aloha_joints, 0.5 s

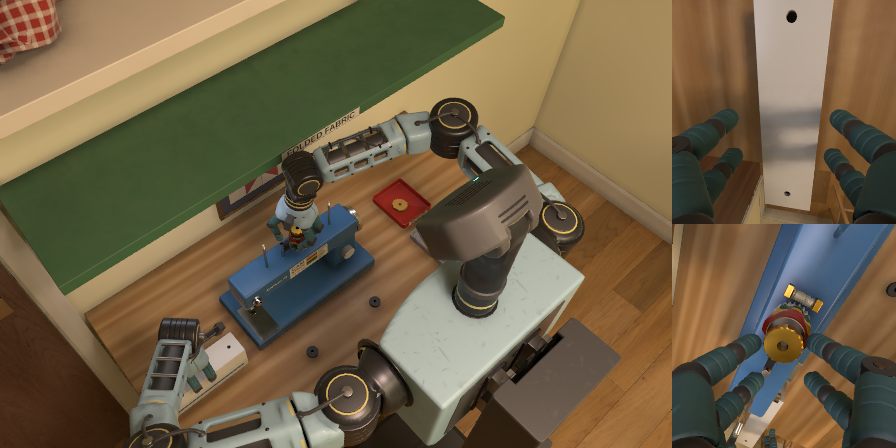R joints 96 14 -99 86 91 -77 -134, 495 19 246, 12 7 -99, -89 -44 -14, 35, tips 18 -26 131, 19 26 131, -19 25 131, -19 -25 131. L joints 90 72 -119 108 -106 56 -139, 447 349 104, 16 0 -99, -99 0 -16, 72, tips 19 44 131, 19 -44 131, -19 -44 131, -19 44 131. Torso joints 769. Base. Camera -141 444 1349, 44 -38 -81, -65 -76 0
[1.577, 1.262, -2.069, 1.879, -1.851, 0.971, -2.425, 0.65, 0.019, 0.044, 0.131, 0.019, -0.044, 0.131, -0.019, -0.044, 0.131, -0.019, 0.044, 0.131, 1.676, 0.241, -1.734, 1.498, 1.589, -1.337, -2.344, 0.31, 0.018, -0.026, 0.131, 0.019, 0.026, 0.131, -0.019, 0.025, 0.131, -0.019, -0.025, 0.131, 0.769, 0.000, 0.000, 0.000]

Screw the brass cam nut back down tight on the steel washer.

[1.577, 1.262, -2.069, 1.879, -1.850, 0.972, -2.425, 0.65, 0.018, 0.044, 0.131, 0.019, -0.045, 0.131, -0.019, -0.044, 0.131, -0.019, 0.044, 0.131, 1.674, 0.245, -1.733, 1.500, 1.613, -1.371, -2.927, 0.31, 0.019, -0.026, 0.131, 0.019, 0.026, 0.131, -0.019, 0.025, 0.131, -0.019, -0.025, 0.131, 0.769, 0.000, 0.000, 0.000]
